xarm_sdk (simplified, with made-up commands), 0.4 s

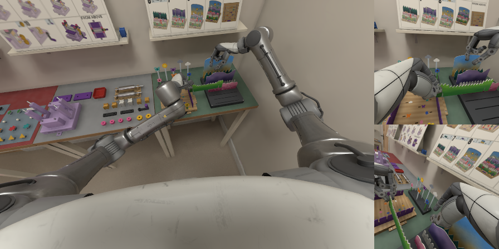R 719 -218 196, 0 35 -94, 75 62 23, 3, tips 16 36 134, 17 65 136, 7 47 80, -11 44 71. L 627 -79 147, 28 -58 -76, -96 -23 -17, 0, tips 18 -46 133, 18 -57 135, 7 -48 68, -11 -46 60. Base. Camera 123 -9 620, 50 -5 -86, -11 -99 0
right.set_servo_cartesian([718.8, -218.4, 196.1, 166.1, -15.4, 133.4])
right.set_gripper_position(28)
right.move_thumb(16.2, 36.3, 134.2)
right.move_index(17.1, 65.1, 135.7)
right.move_middle(6.8, 46.8, 80.3)
right.move_ring(-10.6, 43.6, 71.3)
left.set_servo_cartesian([627.4, -78.8, 147.2, -167.5, -38.4, -84.3])
left.set_gripper_position(0)
left.move_thumb(17.9, -46.4, 133.3)
left.move_index(18.0, -57.4, 135.0)
left.move_middle(7.1, -48.4, 67.8)
left.move_ring(-10.8, -46.2, 59.7)
base.move(0.0, 0.0, 0.0)

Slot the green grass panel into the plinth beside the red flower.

right.set_servo_cartesian([718.9, -218.3, 196.1, 166.1, -15.4, 133.3])
right.set_gripper_position(30)
right.move_thumb(16.3, 35.9, 134.0)
right.move_index(17.0, 65.0, 135.7)
right.move_middle(6.6, 47.5, 80.1)
right.move_ring(-10.6, 43.6, 71.4)
left.set_servo_cartesian([601.8, 22.5, 132.2, -168.3, -38.3, -84.2])
left.move_thumb(21.9, -85.4, 109.4)
left.move_index(26.8, -17.0, 107.9)
left.move_middle(7.1, -48.3, 68.1)
left.move_ring(-10.7, -46.0, 60.1)
